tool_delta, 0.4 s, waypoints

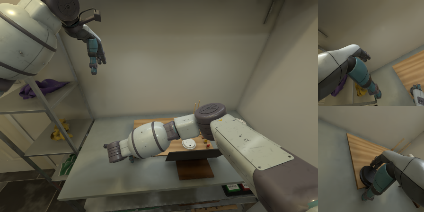R -133 717 487, 9 99 12, 53 -15 84, 107, tips 21 -6 153, 34 122 155, 9 122 155. L -277 184 575, 0 100 0, 12 0 -99, 119, tips 22 14 152, 30 -130 154, 6 -130 154. Base. Camera 746, 0 58 81, 100 0 0

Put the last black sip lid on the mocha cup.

R500500500500500500473t500515500i500486500m500484500 L500500500500500500500 B500500500
